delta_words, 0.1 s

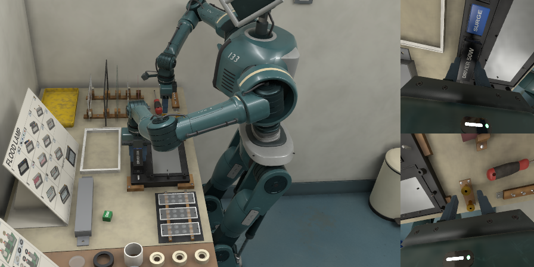R -79 1038 1593, -1 100 0, -12 0 99, 44. L -156 1057 1276, 0 100 0, 99 0 13, 33. Base. Camera 1124, 4 59 81, 100 -7 0

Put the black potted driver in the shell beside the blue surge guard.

L down 1 close 12 B500500500
